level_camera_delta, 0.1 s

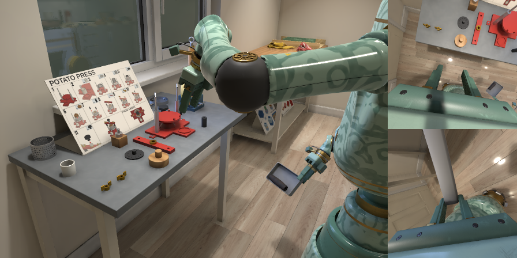R 492 762 1097, -64 72 -27, 61 69 39, 29. L -13 289 777, -29 94 18, 54 0 84, 46. Base. Camera 1312, 0 42 91, 100 -1 0

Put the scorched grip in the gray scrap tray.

R478462508499514511471 L500500500 B500500500
